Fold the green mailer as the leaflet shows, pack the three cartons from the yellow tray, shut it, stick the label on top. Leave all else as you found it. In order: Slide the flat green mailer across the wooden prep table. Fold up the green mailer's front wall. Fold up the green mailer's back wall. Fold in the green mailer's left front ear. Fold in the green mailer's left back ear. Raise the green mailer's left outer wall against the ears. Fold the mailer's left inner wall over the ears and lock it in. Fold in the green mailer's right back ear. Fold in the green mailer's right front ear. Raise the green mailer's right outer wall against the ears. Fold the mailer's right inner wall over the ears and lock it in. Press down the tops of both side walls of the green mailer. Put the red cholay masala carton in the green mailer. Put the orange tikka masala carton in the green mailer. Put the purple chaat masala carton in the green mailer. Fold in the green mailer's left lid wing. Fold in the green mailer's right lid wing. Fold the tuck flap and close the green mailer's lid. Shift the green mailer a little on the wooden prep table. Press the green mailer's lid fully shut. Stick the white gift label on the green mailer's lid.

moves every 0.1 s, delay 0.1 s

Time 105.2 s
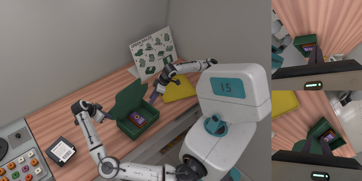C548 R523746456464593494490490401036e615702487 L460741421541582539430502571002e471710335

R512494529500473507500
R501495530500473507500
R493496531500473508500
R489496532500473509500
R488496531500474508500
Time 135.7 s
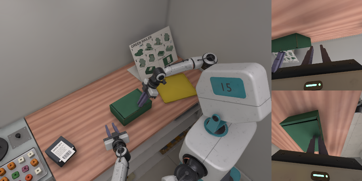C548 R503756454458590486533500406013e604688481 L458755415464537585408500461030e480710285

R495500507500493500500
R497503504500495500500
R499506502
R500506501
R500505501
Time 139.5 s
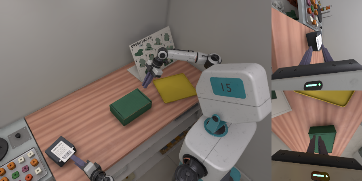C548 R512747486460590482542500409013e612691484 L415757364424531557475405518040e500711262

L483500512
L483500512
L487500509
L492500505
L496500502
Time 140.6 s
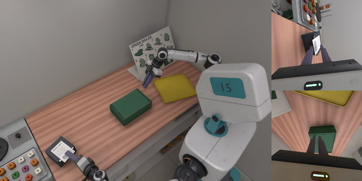C548 R512747486460590482542500409013e612691484 L407757370424531557475405518021e491710269

hold
hold
L500500500
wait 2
L502499499
L504497497
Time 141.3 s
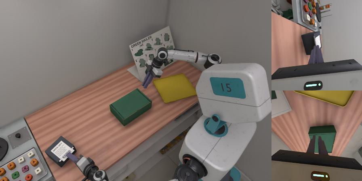C548 R512747486460590482542500409013e612691484 L407757370424531557475405518000e491710269

R500499500 L508494495
L509490493
L510489493
L511487492
L513483490e518504486
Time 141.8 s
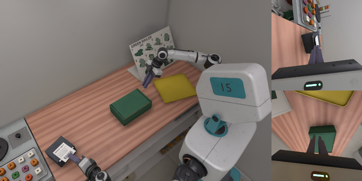C548 R512747486460590482542500409013e612691484 L410754368424531557475405518000e496710265

L515479489
L517477491
L518479495
L519484509500501500500
L521490525500502500500
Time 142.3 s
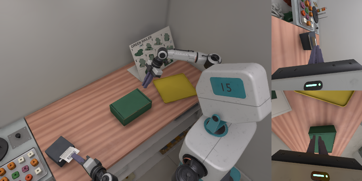C548 R512747486460590482542500409013e612691484 L420742363424531557475405518000e505711258

L523496539500503500500
L524499548500504500500
L524500551500504500500
L525501550500503500500
L527501549500503500500
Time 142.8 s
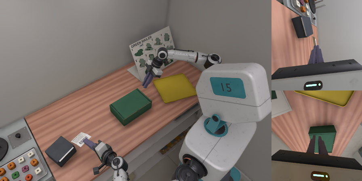C548 R512747486460590482542500409013e612691484 L432739384427531561476405520000e492709269

Re500500500 L528500548500504500500e470493545
L530500546500504500500e473493547
Re500499500 L532500545500504500500e477494550
L535501543500504500500e481494551
L536500541500504500500
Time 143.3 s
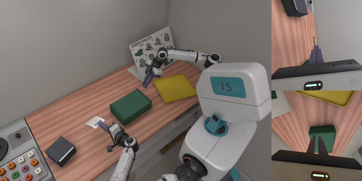C548 R512747486460590482542500409013e612691484 L448740411431531566477405522000e475706295

L539501540500503500500
L541501539500503500500
L541500538500504500500e499498556
L542500537500504500500e504498556
L542500537500504500500e509501556
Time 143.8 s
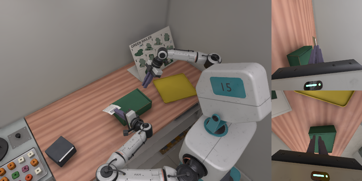C548 R512747486460590482542500409013e612691484 L470740433436531570479405523000e470705326

L542501537500504500500e512502553
L542500537501504500500e515502550
L540500535501504500500e519503547
L531500527500503500500
L520500517
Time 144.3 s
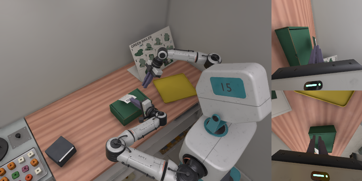C548 R512747486460590482542500409013e612691484 L493740454441531574481405524000e477706356

L510501508
L503500502500501500500
hold
hold
hold
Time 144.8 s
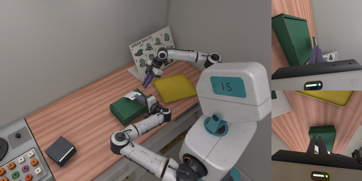C548 R512747486460590482542500409013e612690484 L498740459442531575481405524000e480707362

hold
L500503500
L500506500
L500510500
R499500500 L500514500
R495501497 L501515499
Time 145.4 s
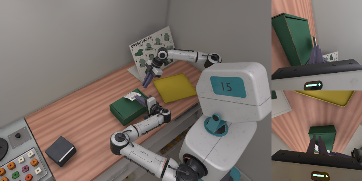C548 R512747486460590482542500409013e612690484 L498742459442531575481405524000e480708362

R489502493 L502514498
R480503487 L503515496
R473504483 L503514496
R470505481 L503514497e501504502
R469505481 L502513497
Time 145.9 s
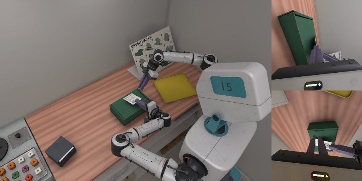C548 R503748481460590481542500409013e604691482 L500751458442531575481405524000e481714362

R470505481e472499486 L502509498
R472506482 L501506499
R480508487 L500503500
R490512494
R496515498
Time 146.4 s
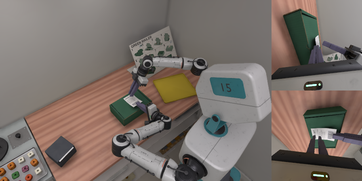C548 R488751471461590482542500409013e590693475 L500755457442531575481405524000e481715363

R499515500
R500512500
R501508501 L500500500500500500512
R500504500
L500500500
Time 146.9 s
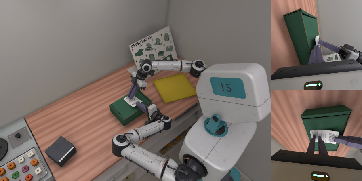C548 R487757471460590482542500409013e589696475 L500755457442531575481405524000e481715363

hold
hold
hold
L503499497
R501503500 L505498494
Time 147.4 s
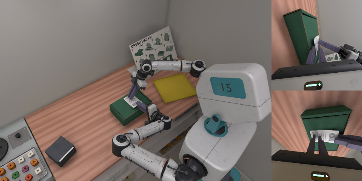C548 R487757471460590482542500409013e589696475 L500755457442531575481405524012e481715363

R503499497 L508497489
R507494492 L509495485500500500528
R513493484 L499493479
R516498480e517490507 L486491475
R512506485 L473491471e480486461
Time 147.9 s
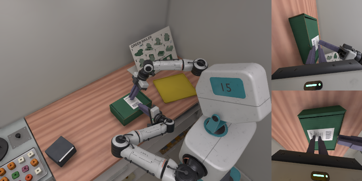C548 R489756468460590482542500409013e593694477 L504753451442531576481405524012e480715360

R505509493 L465491469e479484450
R502503498 L462491469e481485443
R502495497 L462491468500500500535
R507494490 L463490467
R513497484 L464491467
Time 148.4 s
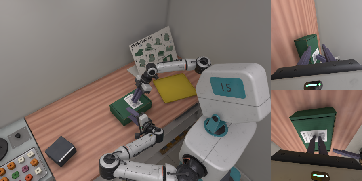C548 R494757462460590482542500409013e596692478 L485747432442531576481405524061e470708332

R510504488 L467492466
R504508495 L470493466
R501502498 L477494473e512495451
R501491501500500500540 L485497482e510498469
R504482503500500500540 L493498492e505500485
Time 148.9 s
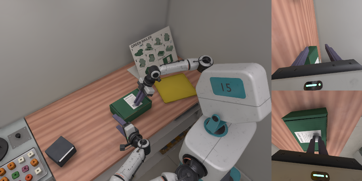C548 R498758457460590482542500409013e599691480 L468743414442531576481405524075e474705298

R510478506500500500540
R524480514500500500540
R538486521500500500540e537493510
R544488525500500500528
R545489525 L500500500
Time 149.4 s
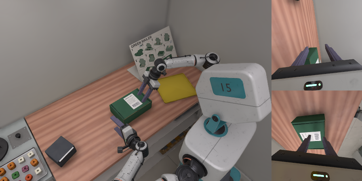C548 R508748464460590482541501409053e611687483 L466743412442531576481405524075e475705294

R545489525
R546489526e542503503
R545489525e541502500
R543491524e537504498
R533493519
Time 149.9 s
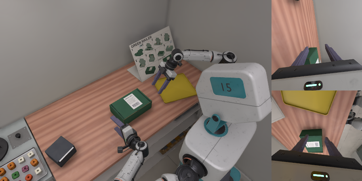C548 R534742478459590482541501409075e636689486 L466743412442531576481405524075e475705294

R521495512
R510497505
hold
hold
hold
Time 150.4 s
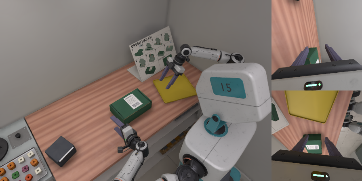C548 R544739484460590482541500409075e645691485 L466743412442531576481405524075e475705294

hold
hold
hold
hold
hold
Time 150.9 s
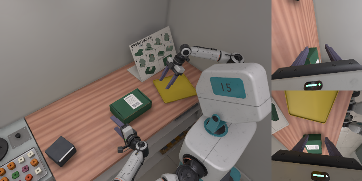C548 R544739484460590482541500409075e645690485 L466743412442531576481405524075e475705294

hold
hold
hold
hold
hold
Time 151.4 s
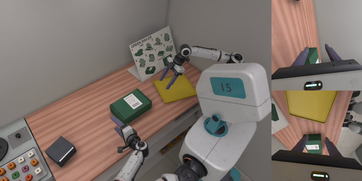C548 R544739484460590482541500409075e645690485 L466743412442531576481405524075e475705294

done
